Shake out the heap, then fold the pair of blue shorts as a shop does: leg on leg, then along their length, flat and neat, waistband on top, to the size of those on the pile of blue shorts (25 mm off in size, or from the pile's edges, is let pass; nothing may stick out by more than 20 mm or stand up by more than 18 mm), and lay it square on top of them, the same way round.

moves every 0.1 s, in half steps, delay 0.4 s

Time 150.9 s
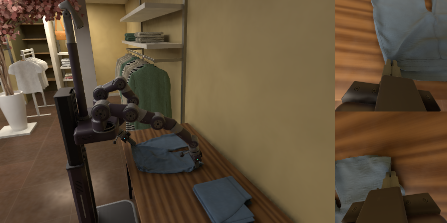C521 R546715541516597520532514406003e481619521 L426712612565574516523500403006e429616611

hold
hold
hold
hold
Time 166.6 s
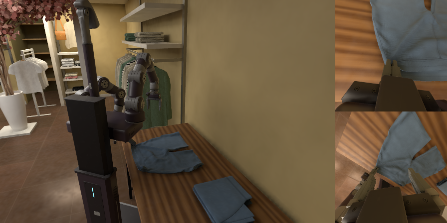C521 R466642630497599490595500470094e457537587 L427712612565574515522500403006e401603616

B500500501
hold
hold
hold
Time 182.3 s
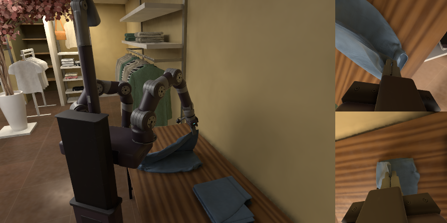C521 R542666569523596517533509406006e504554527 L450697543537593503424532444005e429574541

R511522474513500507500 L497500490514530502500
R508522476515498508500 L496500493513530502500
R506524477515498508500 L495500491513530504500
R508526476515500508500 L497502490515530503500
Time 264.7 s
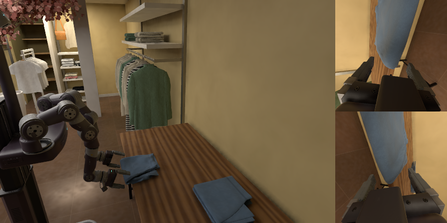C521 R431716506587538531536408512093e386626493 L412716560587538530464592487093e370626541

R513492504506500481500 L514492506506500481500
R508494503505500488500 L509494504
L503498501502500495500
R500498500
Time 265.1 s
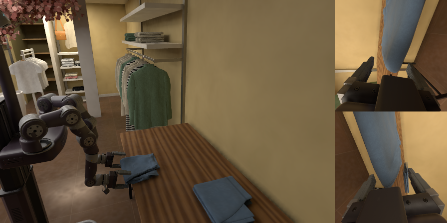C521 R435716507591525532524403508093e384632491 L415715561592525532477597492093e368632541

L497498499500500500500
hold
hold
R498500501497500499496 L501498502500500500496
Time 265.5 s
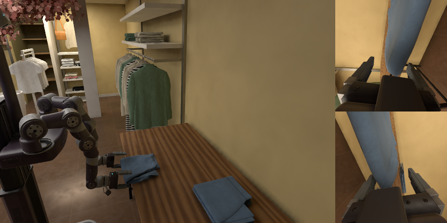C521 R436715508593518533517402505093e383636490 L417715561593517532484599494093e366637542

L503496501
R498498501499500498496 L503496501500500500496
hold
R497498499500500500496 L497498499500500500496
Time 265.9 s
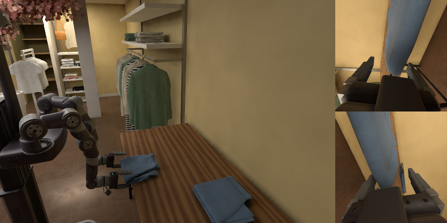C521 R437715508593518532517402505093e384636490 L417715561593517532484598494093e366637542

L497498499
R497500499500500500496 L497498499500500500496
hold
R500498500500500500496 L500498500502500499496
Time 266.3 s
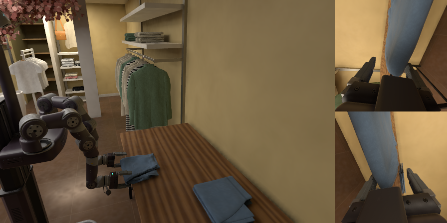C521 R437715508593517532516402506081e383637490 L418715562593518532483598494081e366636542

hold
R497498499500500500496 L497498499500500500496
R497498499 L497498499
R498498501500500500496 L497498499500500500496
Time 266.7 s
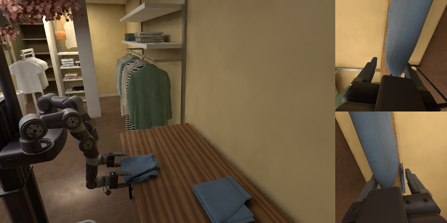C521 R437715508593518532516402506073e383637490 L418714561593517532483598494073e366636542

hold
R499498498500500500497 L500500500500500500497
R499498498
R497500499499500498496 L497500499500500500496
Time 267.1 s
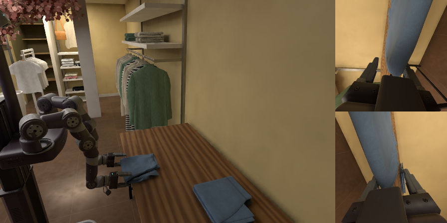C521 R437715508593518532517402506065e383636490 L418714561593517532483598494065e366636542

R496502500 L495500498
R495504498500500500496 L495504498499500498496
R495506498 L495506498
R495508498500500500496 L495508498500500500496
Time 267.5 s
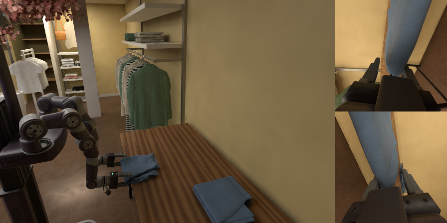C521 R437715508593518532517402506058e383636490 L418715562593518532483598495058e366637542

R497508499 L495508498
R497506499500500500496 L497506499500500500496
R497504499 L497504499
R497502499500500500496 L497502499500500500496
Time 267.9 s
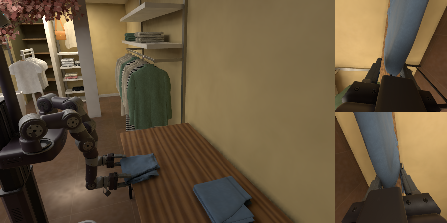C521 R436717508593518532516402507050e383638490 L417716561593517532484599494050e365638542

hold
R497498499500500500496 L497498499500500500496
hold
R497498499500500500496 L500498500500500500496
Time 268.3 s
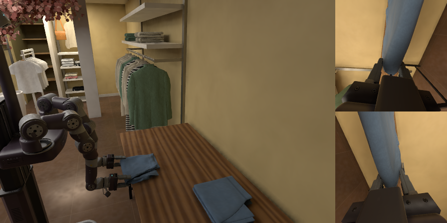C521 R436718508593518532516402507042e382639489 L417718561593517532484598494042e365639542

hold
R500498500502500499496 L498498501500500500496
L497498499
R497498499500500500496 L497500499500500500496
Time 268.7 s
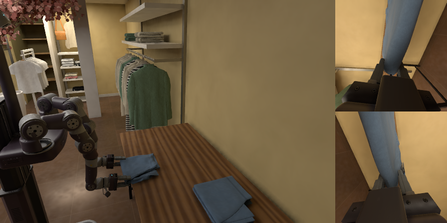C521 R435718508593518532516402507034e382640489 L417718561593517532484598494034e365639542

R497498499
R497500499500500500496 L498498501500500500496
hold
R500498500500500500496 L499498498500500500496
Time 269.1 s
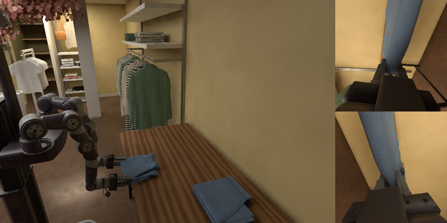C521 R436718508593517532516401506026e382640489 L417718561593518532483598494026e365639542

hold
R497498499500500500496 L500498500502500499496
R497498499 L498498501
R498498501500500500496 L497498499500500500496
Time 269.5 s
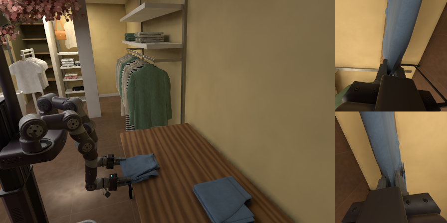C521 R435718508593517532516402506019e382640489 L417718561593518532483598494019e365639542

hold
R499498498500500500497 L500498500500500500497
hold
R497500499500500500497 L497500499500500500497
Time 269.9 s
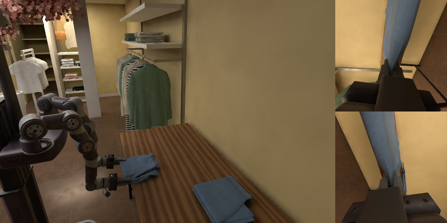C521 R435718508593517532516402506013e382640489 L417718561593517532484598495013e365640542

R498500501 L497500499
R498498501500500500497 L498498501500500500497
hold
hold
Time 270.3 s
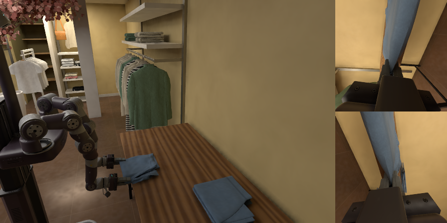C521 R436718508593517532516402506011e382640489 L417718561593517532483598495011e365639542

R499500498
hold
hold
hold
R500482500498502505500 L500484500497500504500
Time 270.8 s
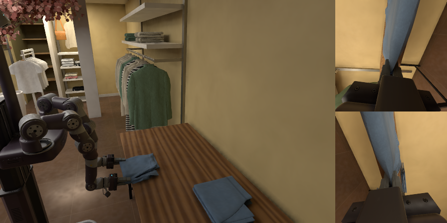C521 R435718508593517532516402506011e382640489 L417718561593518532483598495011e365639542

R501466502495502512500 L502466499494500510500
R506456503494500514500 L505456502494498514500
R508454503496500513500 L508456503496498513500
R510450502498500513500 L511454503497500511500
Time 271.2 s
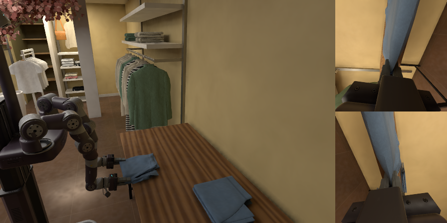C521 R435717508593519532518402506011e383638490 L417717561593519532482598494011e365638542

R511450503497500511500 L511452503497500511500
R512448505497500508500 L511450503497500508500
R513448504497500506500 L512450505497500508500
R516446505498500505500 L517446507498500505500
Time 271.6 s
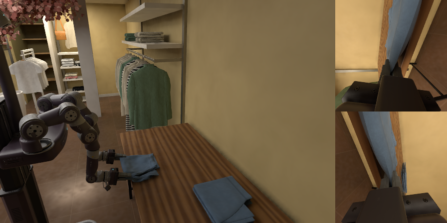C521 R437709508591528531527404510011e386626492 L418709562591528532474596490011e370627542

R519442506498500505500 L522442507498500505500
R524438508 L524440508498500505500
R530436509499500503500 L528436510
R533436512499500503500 L533434512499500503500
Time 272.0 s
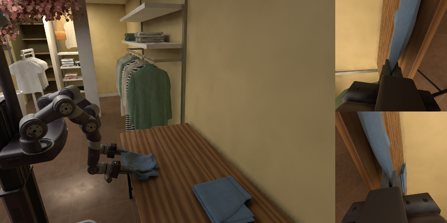C521 R440699509589535530533406512011e390612493 L421699563589535531467594488011e374612544

R536434513497500504500 L536434513499500503500
R538432512 L539434514499500503500
R540432511499502503500 L539434514499498503500
R538434512 L539434514
